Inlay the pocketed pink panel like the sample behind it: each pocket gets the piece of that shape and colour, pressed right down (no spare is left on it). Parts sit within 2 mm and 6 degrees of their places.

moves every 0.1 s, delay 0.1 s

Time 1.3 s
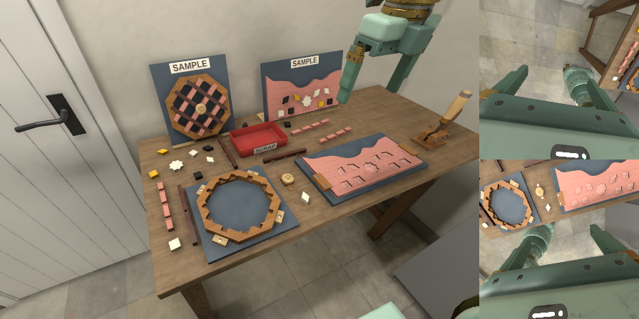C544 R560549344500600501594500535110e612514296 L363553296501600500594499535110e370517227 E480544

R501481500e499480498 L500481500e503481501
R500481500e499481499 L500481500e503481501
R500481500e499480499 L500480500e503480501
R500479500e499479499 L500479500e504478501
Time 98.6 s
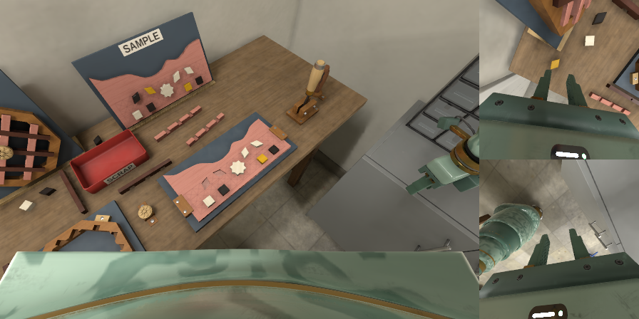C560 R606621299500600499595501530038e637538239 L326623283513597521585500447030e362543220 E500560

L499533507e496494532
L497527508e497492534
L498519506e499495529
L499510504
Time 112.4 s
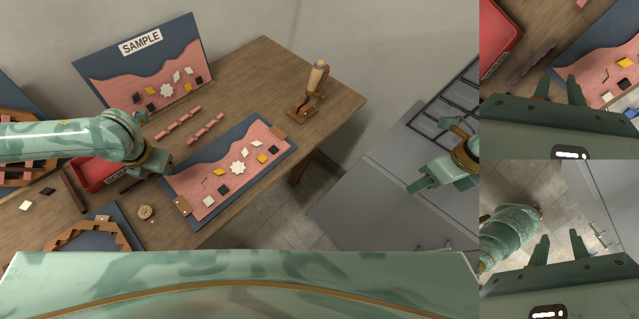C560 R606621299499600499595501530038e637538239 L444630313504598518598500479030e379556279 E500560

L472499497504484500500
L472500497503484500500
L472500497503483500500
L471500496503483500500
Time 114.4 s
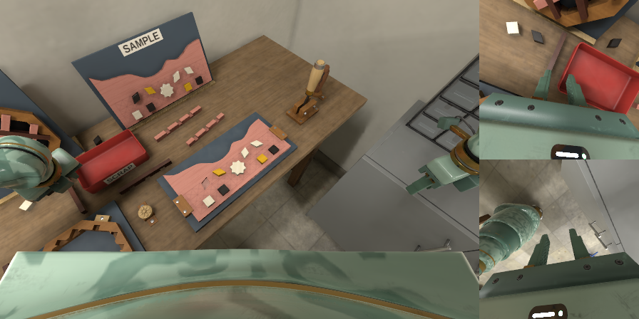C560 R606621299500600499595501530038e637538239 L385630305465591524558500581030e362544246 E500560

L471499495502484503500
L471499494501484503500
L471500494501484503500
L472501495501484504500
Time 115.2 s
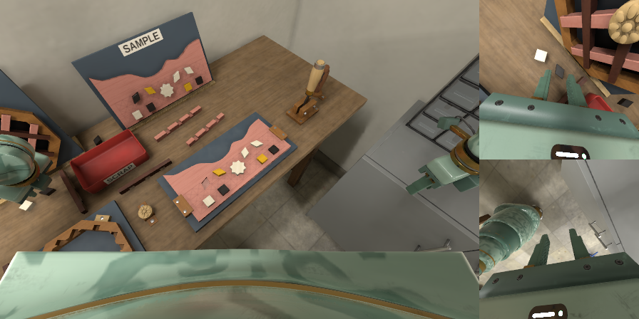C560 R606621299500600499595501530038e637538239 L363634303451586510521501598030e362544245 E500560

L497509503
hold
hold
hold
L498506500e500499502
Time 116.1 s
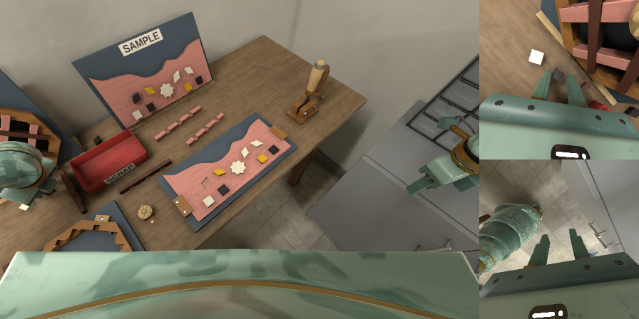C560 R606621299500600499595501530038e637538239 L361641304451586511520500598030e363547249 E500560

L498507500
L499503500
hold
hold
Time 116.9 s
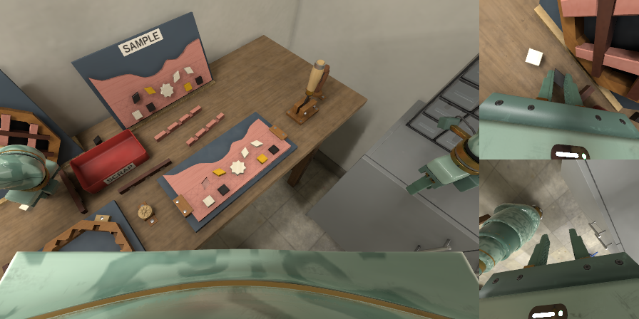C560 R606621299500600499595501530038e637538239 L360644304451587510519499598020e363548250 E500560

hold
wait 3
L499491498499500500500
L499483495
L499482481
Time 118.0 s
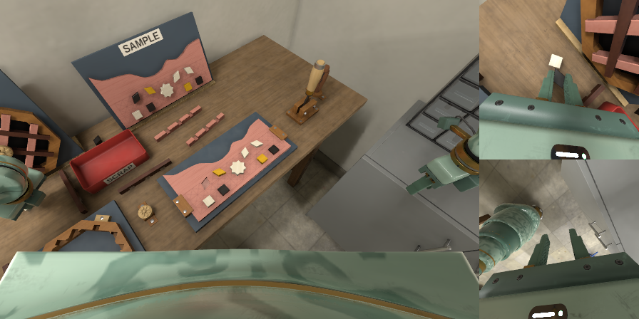C560 R606621299500600499595501530038e637538239 L359638292451586510520500598020e361542240 E500560

L499517479
L500517491
L500511497500500500515
hold
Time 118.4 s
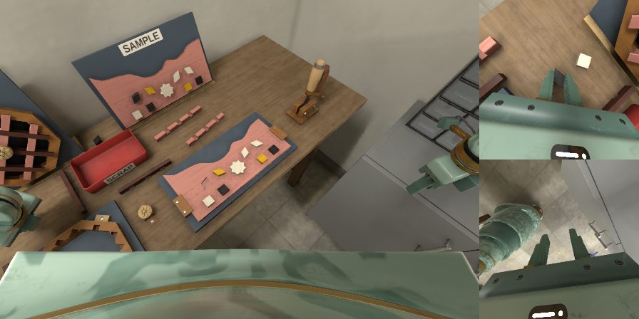C560 R606621299500600499595501530038e637538239 L359643281451586510520500598020e360540237 E500560

hold
hold
L500500500499500499500
L500501500498500493500
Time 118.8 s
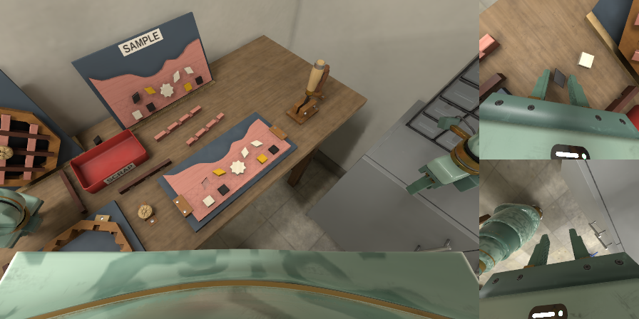C560 R606621299500600499595501530038e637538239 L359644281451587510520500598035e360541237 E500560

L501501500497500486500
L501500500497500483500
L501499500497500482500
L501499499496500482500
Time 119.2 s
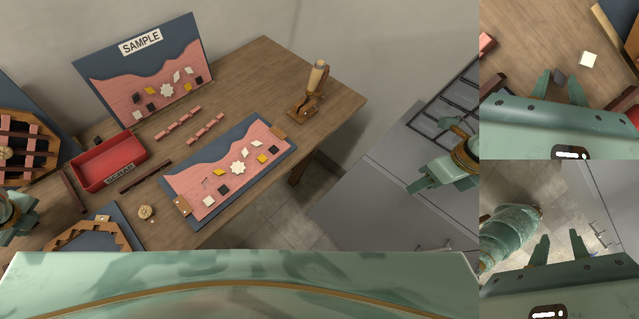C560 R606621299500600499595501530038e637538239 L359645281465594506520501598035e360538235 E500560

L501499500496500482500
L501499500496500482500
L501499500497500484500
L501499500498501489500
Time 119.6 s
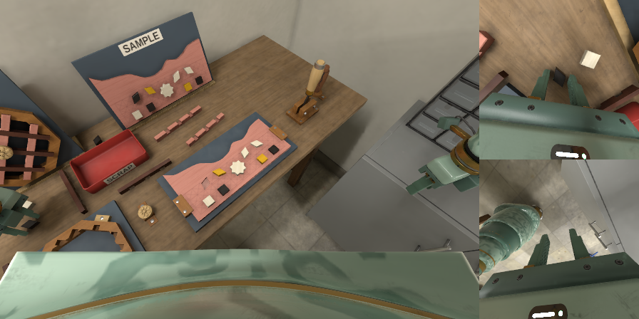C560 R606621299500600499595501530038e637538239 L360644281490600501520501598035e360536233 E500560

hold
hold
hold
L500500499500500500465
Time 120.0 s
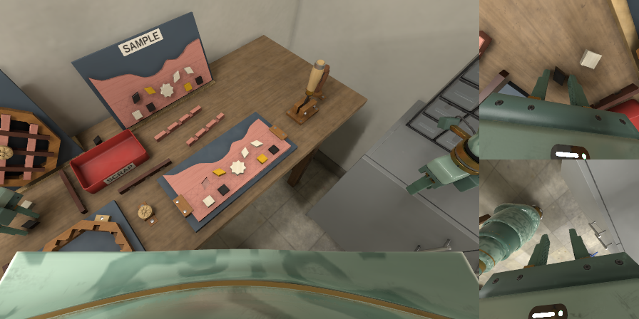C560 R606621299500600499595501530038e637538239 L360644281500600499520501598035e360536233 E500560

hold
hold
hold
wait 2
L501488500500501500500
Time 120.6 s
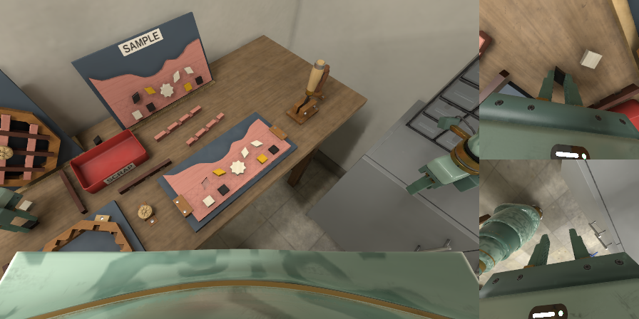C560 R606621299500600499595501530038e637538239 L360644281500600499520500598020e360536233 E500560

L502475500500504501500
L510468502500510500500
L520469505500516500500
L530477507500518500500
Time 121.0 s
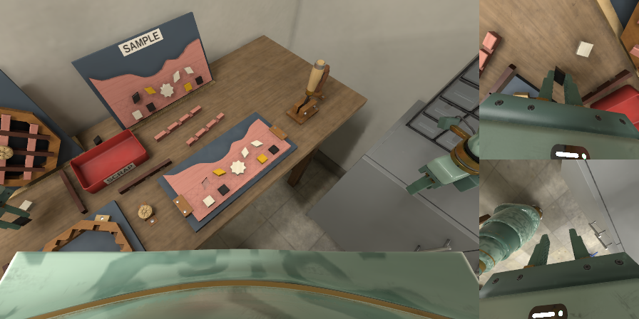C560 R606621299500600499595501530038e637538239 L361636281500600500527500596020e360532229 E500560

L536486509500519500500
L539493510500519500500
L540497510500519500500
L541499509500519500500
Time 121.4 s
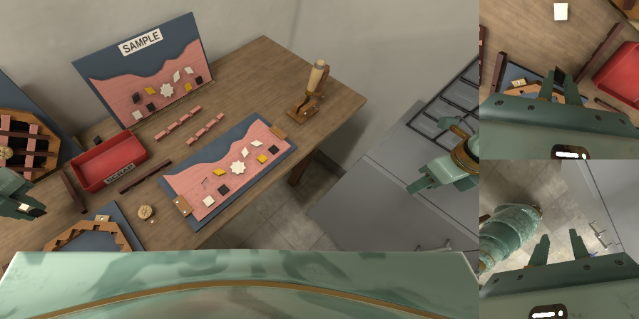C560 R606621299500600499595501530038e637538239 L377629285499600500555501584020e360531229 E500560

L541500510500519500500
L541500510500519499500
L541500510500519499500
L541500510500519500500
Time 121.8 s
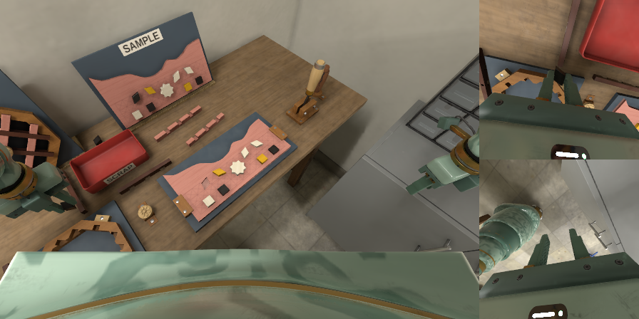C560 R606621299500600499595501530038e637538239 L395629289500600500576500565020e360537236 E500560

L541500510500518500500e505518529
L541499510500518500500e507517531
L540499510500519500500e509517532
L540500509500519500500e511518533
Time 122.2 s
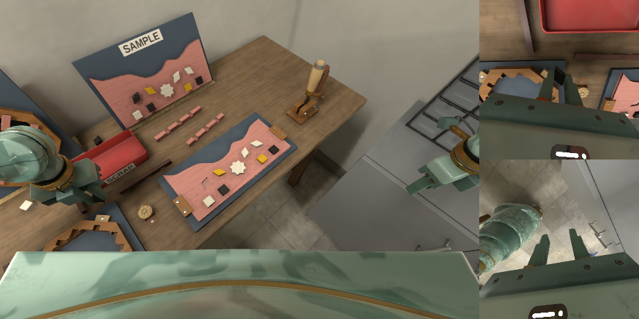C560 R606621299500600499595501530038e637538239 L412629294499600500590501543020e362545248 E500560

L541500510500519500500
L541500509500519500500
L541499510500519500500
L540500509500518499500
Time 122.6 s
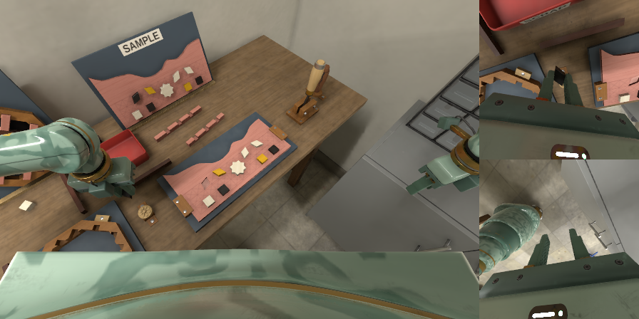C560 R606621299500600499595501530038e637538239 L429629298499600500599501516020e368552262 E500560

L540500510500518499500
L540499510501519500500
L541499510501519500500
L541500509500519500500
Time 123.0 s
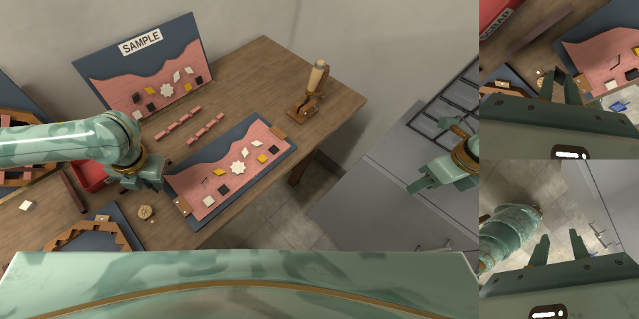C560 R606621299500600499595501530038e637538239 L443629302499600500600501492020e378559277 E500560

L540500509500519500500
L540500509500519500500
L540502509500518500500
L537505509500517499500
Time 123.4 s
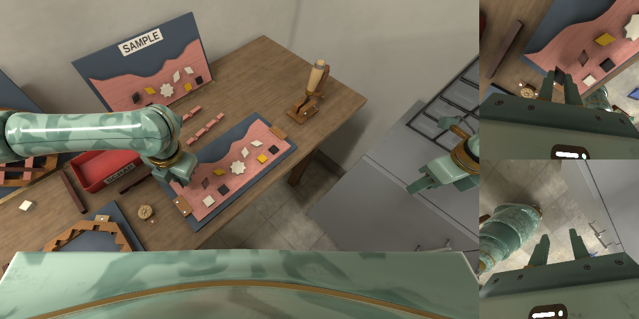C560 R606621299500600499595501530038e637538239 L463630306499600500592501462020e392563289 E500560

L532508508501516499500
L521514505501511500500
L510517502500506500500
L502512500500503500500
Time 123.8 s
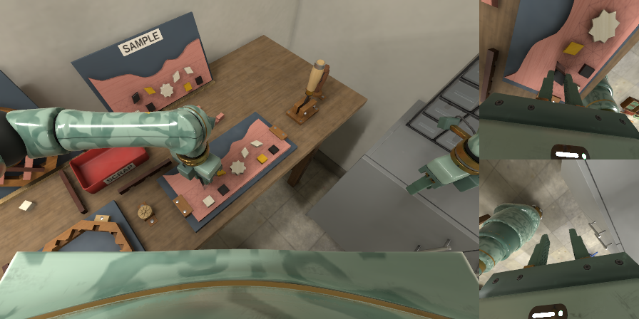C560 R606621299500600499595501530038e637538239 L474634309499600500583501445020e404567296 E500560

hold
hold
L500500500
hold
L499502499
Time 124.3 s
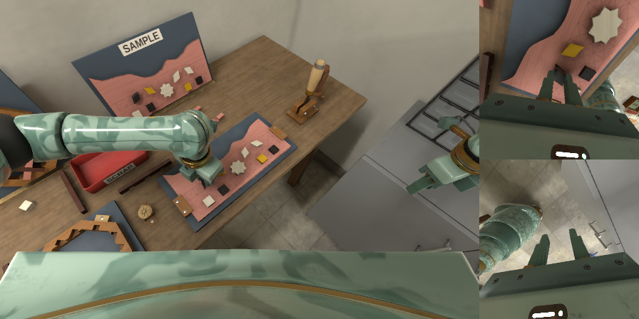C560 R606621299500600499595501530038e637538239 L474636309499600500582501443020e405569295 E500560

L499503499500499500500
L499505499
L500505499
L500504500
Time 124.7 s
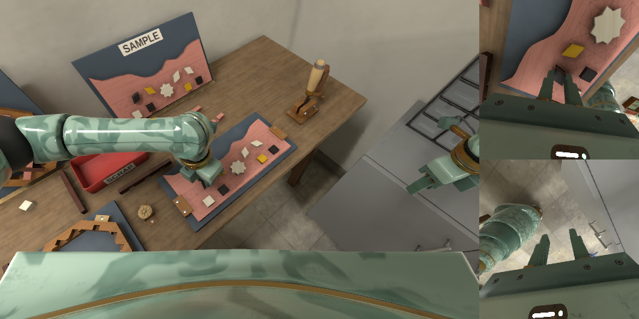C560 R606621299500600499595501530038e637538239 L474638309499600500583501444020e405569295 E500560

L500504500
L500504500
L500504500
hold
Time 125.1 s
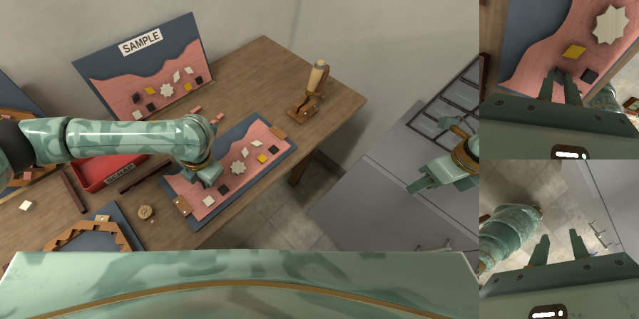C560 R606621299500600499595501530038e637538239 L474639309499600500583501444020e405570295 E500560

hold
hold
L500505500
L500507500
L500508500
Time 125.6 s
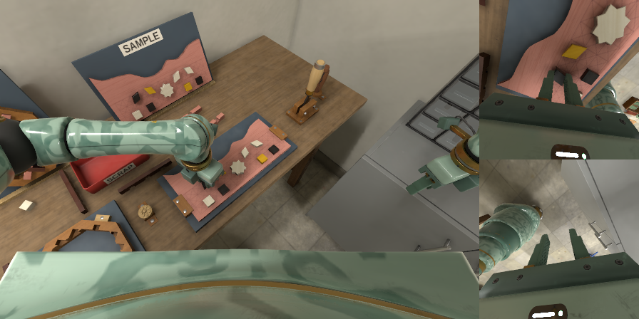C560 R606621299500600499595501530038e637538239 L474640309499600500583501444020e405570295 E500560

L500509500
hold
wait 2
L500504500
L500501500500500500510
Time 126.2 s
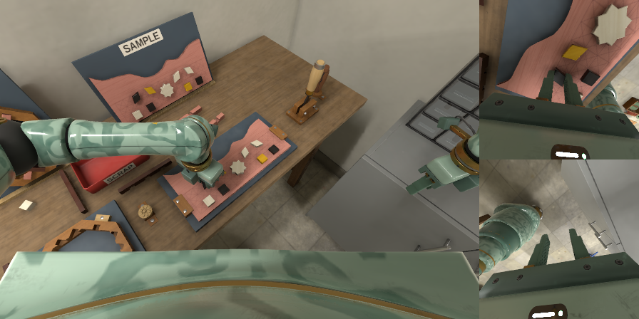C560 R606621299500600499595501530038e637538240 L474640309499600500583501444020e406571295 E500560

L500500500500500500507
hold
hold
hold
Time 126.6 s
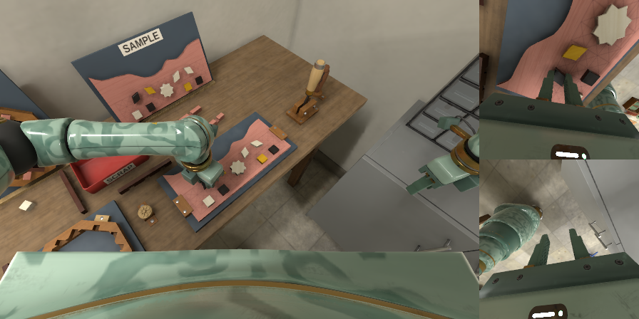C560 R606621299500600499595501530038e637538239 L474640309499600500583501444020e405571294 E500560

hold
hold
L499494499
L499489499
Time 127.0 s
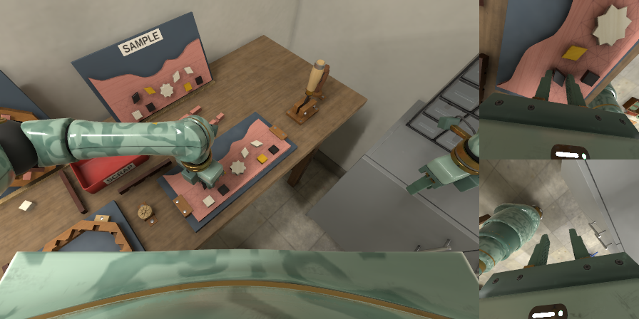C560 R606621299500600499595501530038e637538239 L474640309499600500583501444027e406571294 E500560

L500490500
hold
hold
hold
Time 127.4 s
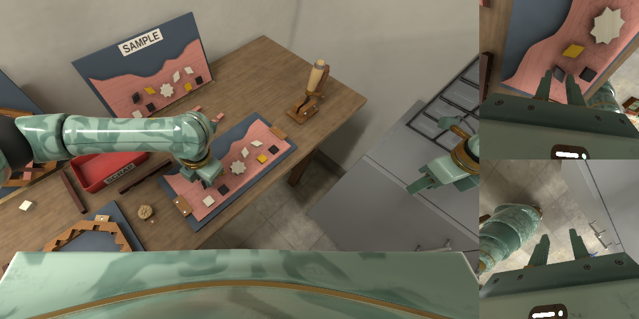C560 R606621299500600499595501530038e637538239 L474637309499600500583501444027e405569295 E500560

L500500499500500500473
hold
hold
L500501500
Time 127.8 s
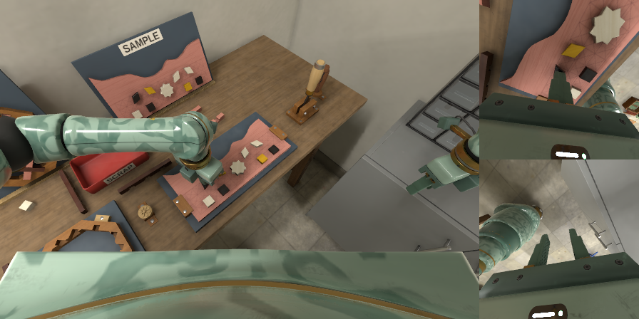C560 R606621299500600499595501530038e637538239 L474637309499600500583501444000e405569295 E500560

L500504500
L500506500
L499507500
L499507500
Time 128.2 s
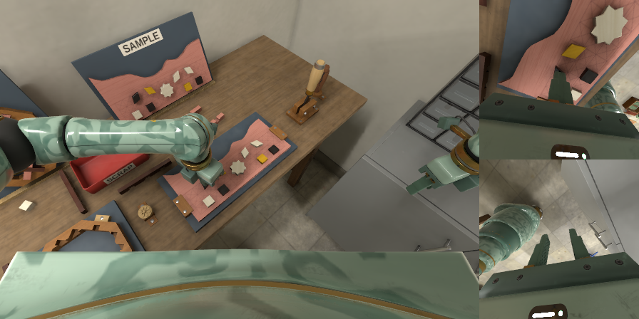C560 R606621299500600499595501530038e637538239 L474639309499600500583501444000e405570295 E500560

L499510500
L499512500
L499513500
L499514500
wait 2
